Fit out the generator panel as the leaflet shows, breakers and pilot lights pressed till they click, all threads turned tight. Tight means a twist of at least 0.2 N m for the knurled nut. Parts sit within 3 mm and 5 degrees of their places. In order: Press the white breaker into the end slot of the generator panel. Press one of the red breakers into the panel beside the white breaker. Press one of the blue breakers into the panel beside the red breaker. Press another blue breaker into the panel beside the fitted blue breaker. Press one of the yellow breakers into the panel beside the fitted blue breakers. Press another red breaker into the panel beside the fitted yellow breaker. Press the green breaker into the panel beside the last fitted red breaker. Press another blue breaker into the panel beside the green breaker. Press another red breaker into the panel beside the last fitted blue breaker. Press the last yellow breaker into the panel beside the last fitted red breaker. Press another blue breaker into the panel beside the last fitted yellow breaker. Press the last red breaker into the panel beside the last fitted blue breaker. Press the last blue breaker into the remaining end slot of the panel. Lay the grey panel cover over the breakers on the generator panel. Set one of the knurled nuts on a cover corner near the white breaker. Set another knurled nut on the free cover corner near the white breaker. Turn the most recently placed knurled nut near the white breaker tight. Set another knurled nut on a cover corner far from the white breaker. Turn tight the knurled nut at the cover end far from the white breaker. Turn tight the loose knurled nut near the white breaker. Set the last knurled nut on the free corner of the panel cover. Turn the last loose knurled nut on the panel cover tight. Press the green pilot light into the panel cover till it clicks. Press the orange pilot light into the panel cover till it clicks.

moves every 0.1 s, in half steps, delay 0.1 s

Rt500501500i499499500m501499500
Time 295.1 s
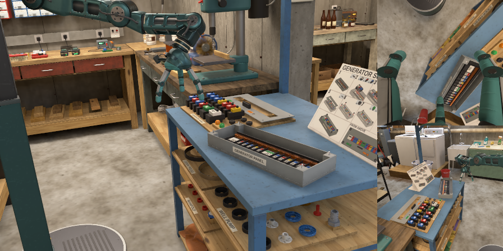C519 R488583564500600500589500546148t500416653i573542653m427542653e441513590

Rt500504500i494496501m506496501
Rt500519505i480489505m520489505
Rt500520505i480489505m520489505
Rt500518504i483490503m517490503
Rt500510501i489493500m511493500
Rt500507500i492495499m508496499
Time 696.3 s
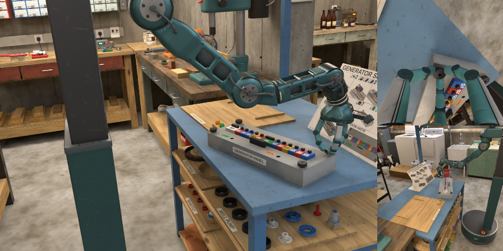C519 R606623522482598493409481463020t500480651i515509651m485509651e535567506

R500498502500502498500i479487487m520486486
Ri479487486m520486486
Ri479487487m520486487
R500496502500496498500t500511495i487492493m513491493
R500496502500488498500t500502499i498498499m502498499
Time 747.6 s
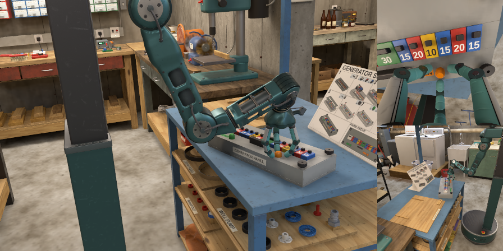C519 R566621523500600500495500400044t500469653i526515653m474515653e505587497

R490394555503500492500t500493500
R484396585505500493500
R484412605505500494500
R484432605
R488450591502500502500
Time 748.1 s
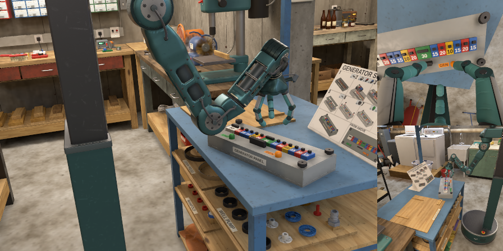C519 R563597542506600503495503400063t500460653i535520653m465520652e513583508

R491480565497500508500
R495504540495500511500
R498510516
R500504504500500504500
hold
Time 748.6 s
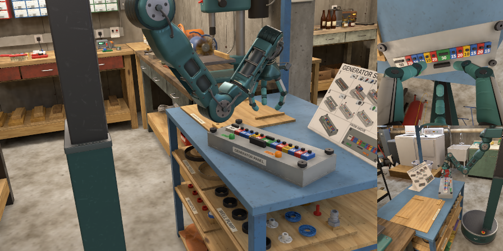C519 R561594554500600500494500400064t500460653i535520653m465520652e516580514

hold
hold
hold
hold
hold
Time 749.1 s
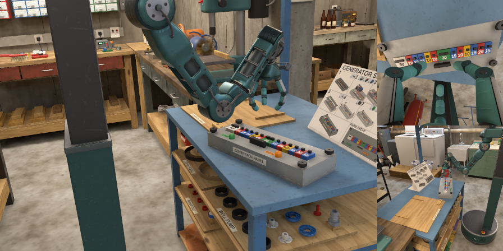C519 R561594554500600500495500400064t500460653i535520653m465520652e516580514

hold
hold
hold
hold
hold
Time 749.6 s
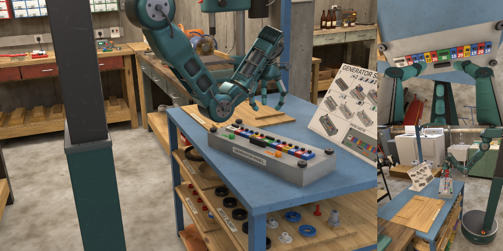C519 R561594554500600500495500400064t500460653i535520653m465520652e516580514

done
